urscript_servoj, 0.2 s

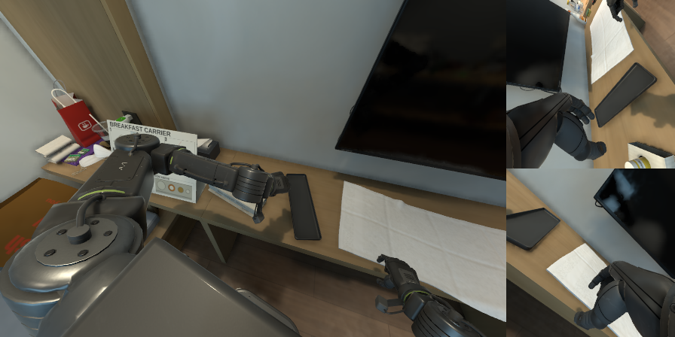R joints 27 74 -73 131 -5 -51 83, 401 -239 79, 20 3 -98, 97 14 20, 27, tips 12 12 105, 12 67 106, 5 37 62, -8 34 55, -18 33 50. L joints 65 54 -85 139 26 -76 34, 433 130 193, 33 31 -89, -69 72 0, 39, tips 12 -14 104, 17 -65 105, 3 -65 105, -10 -65 102, -23 -67 92. Torso joints 737. Base. Camera 122 38 656, 59 32 -74, 48 -88 0
servoj([0.4797, 1.2850, -1.2684, 2.2906, -0.0892, -0.8828, 1.4443]) # right
rq_move(168) # right
set_thumb([0.012, 0.012, 0.105]) # right
set_index([0.012, 0.067, 0.106]) # right
set_middle([0.005, 0.037, 0.062]) # right
set_ring([-0.008, 0.034, 0.055]) # right
set_little([-0.018, 0.033, 0.050]) # right
servoj([1.1286, 0.9347, -1.4784, 2.4197, 0.4525, -1.3304, 0.5902]) # left
rq_move(132) # left
set_thumb([0.012, -0.014, 0.104]) # left
set_index([0.017, -0.065, 0.105]) # left
set_middle([0.003, -0.065, 0.105]) # left
set_ring([-0.010, -0.065, 0.102]) # left
set_little([-0.023, -0.067, 0.092]) # left
set_torso([0.737])
set_base([0.000, 0.000, 0.0000])

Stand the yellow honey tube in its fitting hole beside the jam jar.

servoj([0.4770, 1.2830, -1.2694, 2.2866, -0.0945, -0.8799, 1.4474]) # right
set_thumb([0.012, 0.012, 0.104]) # right
set_ring([-0.009, 0.034, 0.055]) # right
servoj([1.1342, 0.7855, -1.5211, 2.3861, 0.4379, -1.3085, 0.5340]) # left
set_ring([-0.010, -0.066, 0.102]) # left
set_torso([0.738])
set_base([0.000, 0.000, 0.0004])
